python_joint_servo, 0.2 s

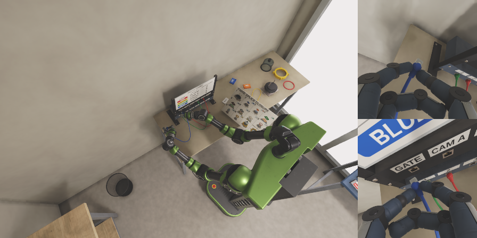R joints -19 26 86 21 -48 120, 757 12 1018, 65 -2 -76, -38 -87 -31, 0, tips 0 -11 146, 12 12 147, -12 -22 98. L joints 12 24 88 -116 77 -103, 743 205 1023, 67 -24 -70, 2 -94 35, 0, tips 0 6 144, 12 -16 146, -12 22 97. Torso joints 648. Base. Camera 141 541 2552, 36 -27 -89, -68 -73 -5
right.servo_j([-0.336, 0.459, 1.508, 0.374, -0.838, 2.096])
right.gripper.move(0.000)
right.move_thumb(0.000, -0.011, 0.146)
right.move_index(0.012, 0.012, 0.147)
right.move_middle(-0.012, -0.022, 0.098)
left.servo_j([0.201, 0.416, 1.540, -2.023, 1.348, -1.794])
left.gripper.move(0.000)
left.move_thumb(0.000, 0.006, 0.144)
left.move_index(0.012, -0.016, 0.146)
left.move_middle(-0.012, 0.022, 0.097)
torso.move(0.648)
base.move(0.000, 0.000, 0.000)

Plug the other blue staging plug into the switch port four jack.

right.servo_j([-0.337, 0.460, 1.506, 0.373, -0.837, 2.098])
right.move_thumb(0.000, -0.001, 0.142)
right.move_index(0.012, -0.005, 0.140)
right.move_middle(-0.012, -0.022, 0.097)
left.move_thumb(0.000, -0.009, 0.136)
left.move_index(0.012, 0.006, 0.137)
